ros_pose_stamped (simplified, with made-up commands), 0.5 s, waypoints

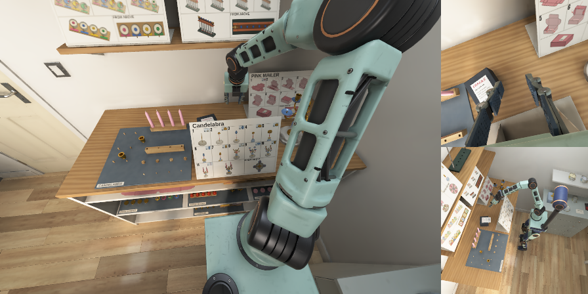R 630 -15 258, 45 -8 -89, -12 -99 2, 51. Base. Head -7 53. Camera -6 126 716, 60 -7 -80, -11 -99 0
pose: {position: {x: 0.6296, y: -0.0154, z: 0.2578}, orientation: {x: 0.971, y: -0.058, z: 0.231, w: 0.025}}
gripper: {position: 0.0511}
base: {forward: 0.0000, left: 0.0000, turn_left: 0.000}
head: {pan: -0.115, tilt: 0.922}

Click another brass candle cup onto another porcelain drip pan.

pose: {position: {x: 0.6221, y: 0.1797, z: 0.2297}, orientation: {x: 0.971, y: 0.055, z: 0.235, w: -0.007}}
